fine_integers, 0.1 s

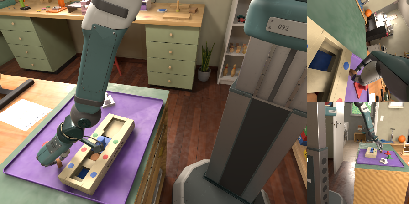R 509 -463 36, -11 -42 -90, 97 -26 0, 1, tips 15 35 124, 16 58 125, 7 45 65. Base. Camera 597 4 568, -60 -48 -64, -61 80 -2
50855,-46275,3620,22376,17159,-5129,146,1535,3505,12405,1577,5818,12549,670,4485,6500,0,0,0

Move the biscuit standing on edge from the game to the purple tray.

51128,-46325,3604,22367,17176,-5094,13,1535,3505,12405,1578,5771,12553,668,4480,6480,-2,0,-2
